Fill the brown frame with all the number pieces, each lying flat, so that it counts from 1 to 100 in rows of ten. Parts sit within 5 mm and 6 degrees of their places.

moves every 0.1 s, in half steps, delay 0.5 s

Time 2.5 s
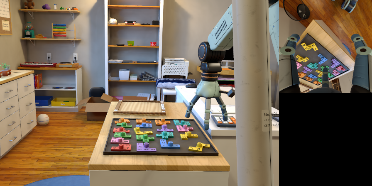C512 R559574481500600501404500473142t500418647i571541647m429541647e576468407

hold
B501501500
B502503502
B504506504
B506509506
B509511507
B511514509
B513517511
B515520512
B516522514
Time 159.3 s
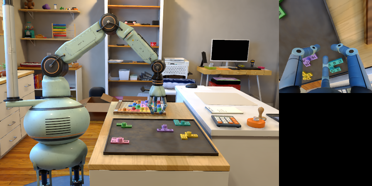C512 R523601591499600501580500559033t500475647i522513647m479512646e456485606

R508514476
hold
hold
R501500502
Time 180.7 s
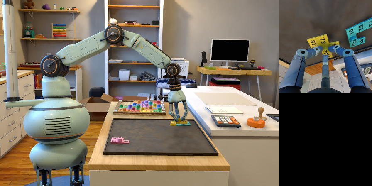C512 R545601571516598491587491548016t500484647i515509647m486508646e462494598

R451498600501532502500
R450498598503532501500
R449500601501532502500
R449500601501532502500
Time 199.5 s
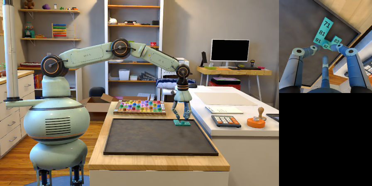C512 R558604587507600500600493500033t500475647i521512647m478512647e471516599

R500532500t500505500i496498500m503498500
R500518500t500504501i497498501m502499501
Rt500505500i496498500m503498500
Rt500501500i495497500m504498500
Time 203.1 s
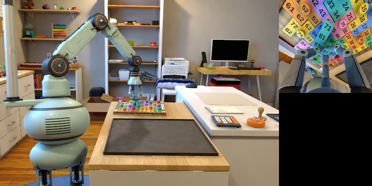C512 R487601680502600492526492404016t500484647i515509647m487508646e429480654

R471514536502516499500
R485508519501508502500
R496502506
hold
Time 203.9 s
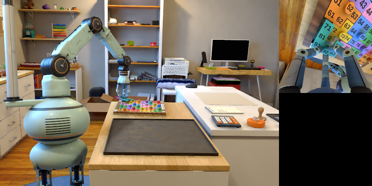C512 R470603702499600493496493400016t500484647i515509647m487508646e421484664

R497500499509494482500
R498508501505496488500
R500516500
R500520500
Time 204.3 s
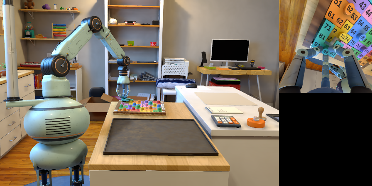C512 R470603703505600496497496400016t500484647i515509647m487508646e419481663

R500518500m504498498
R500516500
R500514500
R500512500
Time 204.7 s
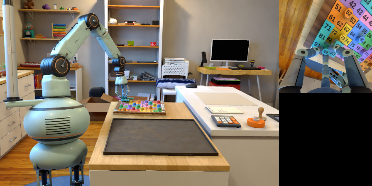C512 R470605703514599501500501400016t500484647i515509647m487508646e417480662

R500512500
hold
hold
hold
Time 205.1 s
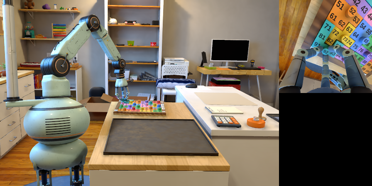C512 R470609703514599501500501400016t500484647i515509647m487508646e418482664

Rt500504498i494496497m503499498
Rt500501499i498499499m501500499
Rt500499500i501500500m499501500
Rt500497500i503501500m497502500
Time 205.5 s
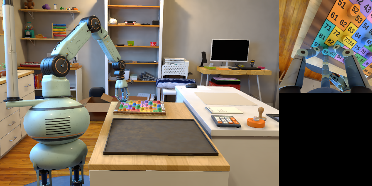C512 R470610703514599501500501400016t500484647i515509647m487508646e418483664

Rt500495500i504502500m496502500
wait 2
Rm498501501
R500498500
R500480500
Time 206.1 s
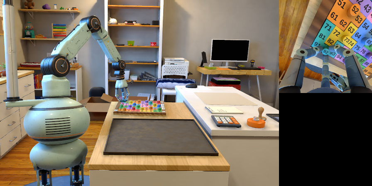C512 R470610703514599501500501400021t500481647i517510647m485509646e418483664

R500458500t500495500i504502499m495503500
R500440500t500483500i515508500m484509500
R504430498t500472500i524514500m475514500
R524432495t500465500i531518500m469518500
R545440491t500462499i533519499m467519499
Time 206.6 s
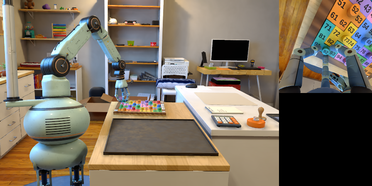C512 R470609703514599501500501400028t500478647i519511647m482511647e418482664

R556446488t500469499i529516499m471517499
R556448486t500480499i519511499m481511499
R556448486t500492500
R555446489t500498500
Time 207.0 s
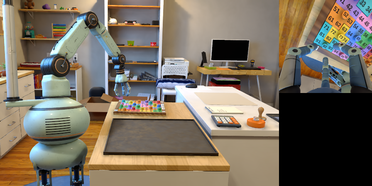C512 R471596702514599501500501400069t500456647i536521647m463521647e415475658

R556446488
R552452488
R531472491
R510490497
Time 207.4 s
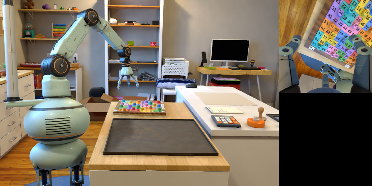C512 R482584699514599501500501400142t500419647i570540647m430540647e418473654

hold
hold
R500500500
hold
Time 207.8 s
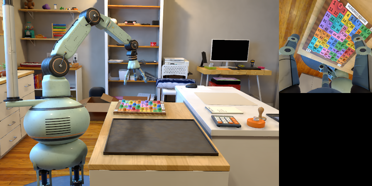C512 R494573697514599501500501400142t500418647i571541647m429541647e421473651

hold
hold
hold
hold
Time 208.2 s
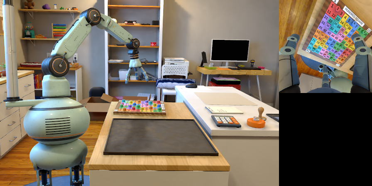C512 R494573697514599501500501400142t500418647i571541647m429541647e421473651

hold
hold
hold
hold
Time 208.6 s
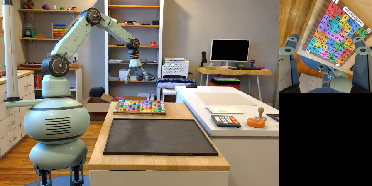C512 R494573697514599501500501400142t500418647i571541647m429541647e421473651

hold
hold
hold
hold
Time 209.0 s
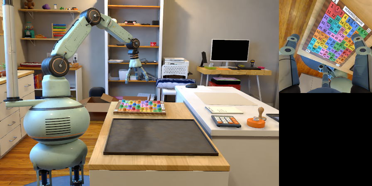C512 R494573697514599501500501400142t500418647i571541647m429541647e421473651

done
